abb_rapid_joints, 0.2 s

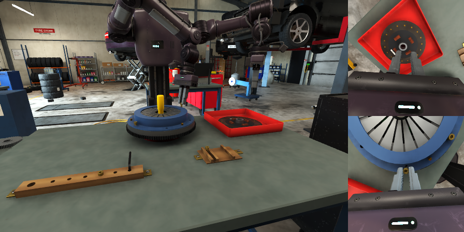R joints 109 -13 -115 104 -71 10 83, 334 49 970, 12 -19 -97, -86 -51 0, 12. L joints 122 69 -124 112 -83 9 0, 424 350 1046, 0 0 -100, 77 -63 0, 20. Torso joints 806. Base. Camera 1068 -154 1135, -93 21 -29, 22 98 -1
T_ROB_R: MoveAbsJ [109.0,-12.6,-115.0,104.3,-70.6,9.6,83.2], vmax, fine, tool0;
T_ROB_R: g_MoveTo 11.5;
T_ROB_L: MoveAbsJ [122.1,69.5,-123.5,111.9,-83.0,8.6,0.5], vmax, fine, tool0;
T_ROB_L: g_MoveTo 20.0;
Set_torso [806.1];
Set_base [0.0,0.0,0.0];

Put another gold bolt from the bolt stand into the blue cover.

T_ROB_R: MoveAbsJ [109.1,-12.7,-115.0,104.2,-70.6,9.5,83.2], vmax, fine, tool0;
T_ROB_R: g_MoveTo 0.0;
T_ROB_L: MoveAbsJ [122.2,69.7,-123.5,112.0,-83.0,8.6,0.4], vmax, fine, tool0;
Set_base [0.1,-0.1,0.0];
